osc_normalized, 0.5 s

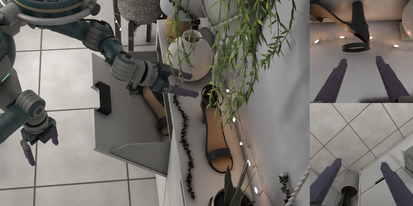R 292 -8 967, 0 0 -100, 0 100 0, 80. L 521 381 1091, 55 67 -50, -77 63 -1, 58. Camera 973 -413 2197, -35 49 -80, 78 63 4

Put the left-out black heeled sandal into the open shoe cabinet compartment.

[0.000, 0.000, -0.235, 0.000, 0.000, 0.000, -1.00, 0.000, -0.001, -0.231, 0.000, 0.000, 0.000, -0.45]
